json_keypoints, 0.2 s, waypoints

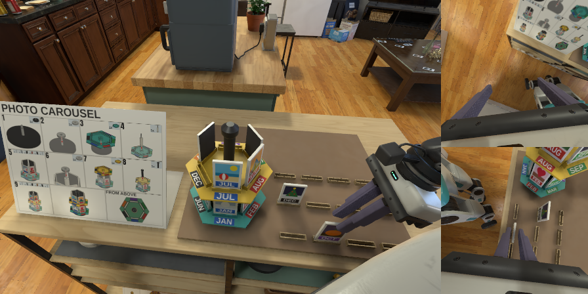R 232 -367 919, 16 26 -95, 84 -54 0, 21. L 403 363 1175, 0 0 -100, 0 -100 0, 128. Base. Head -26 44. Camera 144 -36 1349, 65 -32 -69, -44 -90 0
{"right": {"points": [212.2, -397.8, 1033.2, 214.6, -355.7, 919.0, 249.2, -377.7, 919.0]}, "left": {"points": [402.6, 362.5, 1295.4, 402.6, 288.5, 1175.4, 402.6, 436.5, 1175.4]}, "base": [0.0, 0.0, 0.000], "head": [-0.454, 0.767]}

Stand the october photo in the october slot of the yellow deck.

{"right": {"points": [211.8, -398.5, 1009.9, 223.1, -362.1, 895.7, 240.0, -372.9, 895.7]}, "left": {"points": [402.6, 362.4, 1295.4, 402.6, 288.4, 1175.4, 402.6, 436.4, 1175.4]}, "base": [-0.2, 0.0, 0.000]}
